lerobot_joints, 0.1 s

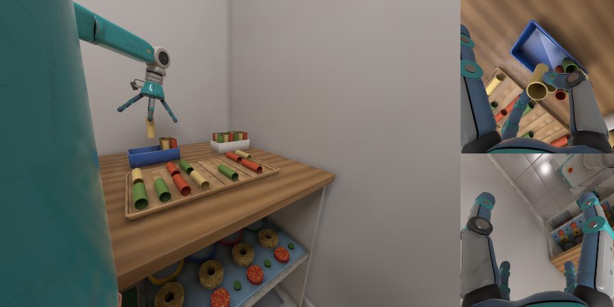R joints 147 53 -123 89 143 -82 -47, 450 -178 347, 0 0 -100, 0 100 0, 126, tips 0 -73 123, 72 0 123, 0 72 123, -72 0 123. L joints 90 109 -100 70 -76 95 56, 282 728 173, -24 4 -97, 17 99 0, 24, tips 0 19 123, 93 0 111, 0 -19 123, -93 0 111. Torso joints 333. Base. Head 50 17. Camera 138 72 218, 61 74 -30, 77 -64 0
{"right_j1.pos": 147.4, "right_j2.pos": 52.7, "right_j3.pos": -123.4, "right_j4.pos": 88.9, "right_j5.pos": 143.2, "right_j6.pos": -82.3, "right_j7.pos": -47.1, "right_grip.pos": 100, "right_thumb_x.pos": 0.0, "right_thumb_y.pos": -72.6, "right_thumb_z.pos": 123.2, "right_index_x.pos": 72.4, "right_index_y.pos": 0.0, "right_index_z.pos": 123.3, "right_middle_x.pos": 0.0, "right_middle_y.pos": 72.4, "right_middle_z.pos": 123.3, "right_ring_x.pos": -72.4, "right_ring_y.pos": 0.0, "right_ring_z.pos": 123.3, "left_j1.pos": 90.0, "left_j2.pos": 109.3, "left_j3.pos": -100.0, "left_j4.pos": 69.9, "left_j5.pos": -76.4, "left_j6.pos": 95.1, "left_j7.pos": 56.0, "left_grip.pos": 19, "left_thumb_x.pos": 0.0, "left_thumb_y.pos": 19.2, "left_thumb_z.pos": 122.7, "left_index_x.pos": 93.3, "left_index_y.pos": 0.0, "left_index_z.pos": 111.1, "left_middle_x.pos": 0.0, "left_middle_y.pos": -18.5, "left_middle_z.pos": 122.6, "left_ring_x.pos": -93.3, "left_ring_y.pos": 0.0, "left_ring_z.pos": 111.1, "t1.pos": 333.2, "forward.pos": 0.0, "left.pos": 0.0, "turn_left.pos": 0.0, "pan.pos": 50.4, "tilt.pos": 17.2}

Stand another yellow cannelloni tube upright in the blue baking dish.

{"right_j1.pos": 147.4, "right_j2.pos": 52.7, "right_j3.pos": -123.4, "right_j4.pos": 88.9, "right_j5.pos": 143.2, "right_j6.pos": -82.3, "right_j7.pos": -47.1, "right_grip.pos": 100, "right_thumb_x.pos": 0.0, "right_thumb_y.pos": -72.5, "right_thumb_z.pos": 123.2, "right_index_x.pos": 72.3, "right_index_y.pos": 0.0, "right_index_z.pos": 123.3, "right_middle_x.pos": 0.0, "right_middle_y.pos": 72.3, "right_middle_z.pos": 123.3, "right_ring_x.pos": -72.3, "right_ring_y.pos": 0.0, "right_ring_z.pos": 123.3, "left_j1.pos": 89.2, "left_j2.pos": 107.7, "left_j3.pos": -100.2, "left_j4.pos": 65.7, "left_j5.pos": -75.4, "left_j6.pos": 95.2, "left_j7.pos": 57.7, "left_grip.pos": 18, "left_thumb_x.pos": 0.0, "left_thumb_y.pos": 19.0, "left_thumb_z.pos": 122.0, "left_index_x.pos": 93.2, "left_index_y.pos": 0.0, "left_index_z.pos": 111.2, "left_middle_x.pos": 0.0, "left_middle_y.pos": -17.9, "left_middle_z.pos": 123.0, "left_ring_x.pos": -94.1, "left_ring_y.pos": 0.0, "left_ring_z.pos": 110.3, "t1.pos": 333.2, "forward.pos": 0.0, "left.pos": 0.0, "turn_left.pos": 0.0, "pan.pos": 50.3, "tilt.pos": 17.1}
